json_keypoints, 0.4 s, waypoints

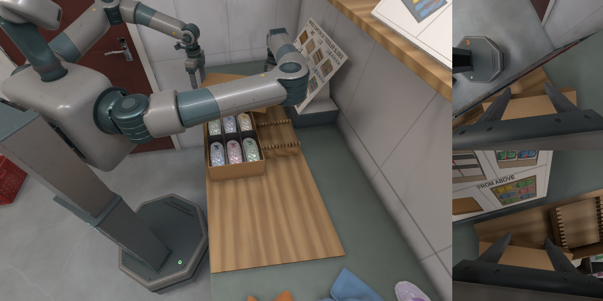R 658 -439 976, 1 -2 -100, -99 -17 -1, 91. L 594 -66 975, 0 2 -100, 99 17 0, 90. Base. Camera -208 -696 1631, 54 35 -76, 46 -89 -8
{"right": {"points": [656.7, -437.5, 1096.1, 712.4, -430.1, 976.5, 603.2, -448.6, 975.8]}, "left": {"points": [593.9, -68.3, 1095.4, 648.1, -57.1, 975.6, 539.8, -75.6, 975.2]}, "base": [0.0, 0.0, 0.000]}

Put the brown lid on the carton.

{"right": {"points": [555.6, -432.8, 1097.1, 610.3, -439.4, 977.1, 500.8, -426.4, 977.1]}, "left": {"points": [598.5, -68.8, 1096.7, 653.2, -74.7, 976.8, 544.3, -62.0, 976.6]}}
